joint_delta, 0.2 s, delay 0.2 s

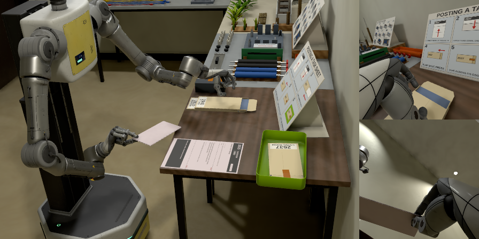R joints 7 35 -79 85 -114 -100 130, 378 -139 42, 100 2 0, 0 2 100, 0, tips 17 40 133, 19 53 134, 7 48 68, -11 46 60. L joints 23 23 -33 99 -19 -85 105, 696 255 85, 50 -10 -86, -48 -86 -18, 28, tips 15 -20 123, 16 -82 125, 7 -47 80, -11 -43 71. Torso joints 711. Base. Camera 1086 -1551 1000, -29 82 -49, 95 30 -7

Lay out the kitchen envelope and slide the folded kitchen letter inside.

R314486679530416477472500t502531486i506470482m500500501r500499501 L591438574334513384582489t501493500i501510499m500500501r500500501 B500500500
